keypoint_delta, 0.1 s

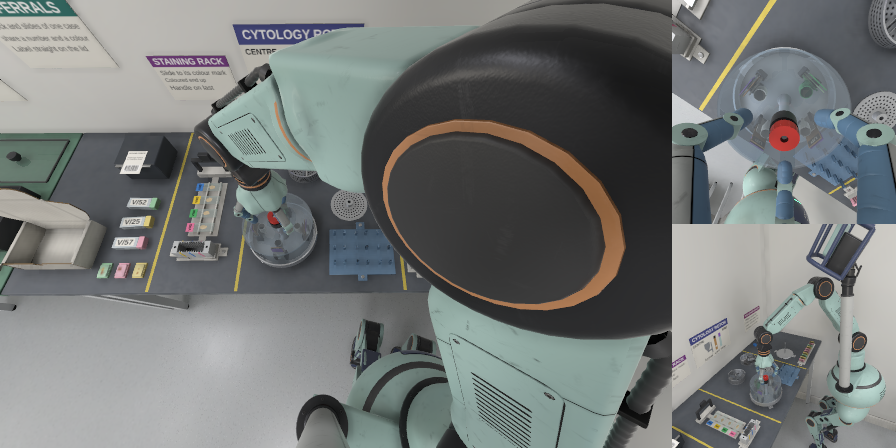R -143 524 256, 0 100 0, 98 0 21, 74, tips 0 -45 147, 38 23 146, -39 23 147. Base. Head 17 66. Camera 671, 0 91 41, 100 0 0

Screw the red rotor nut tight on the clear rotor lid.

R500497500496501499504501501t500499500i500500500m500500500 B500500500
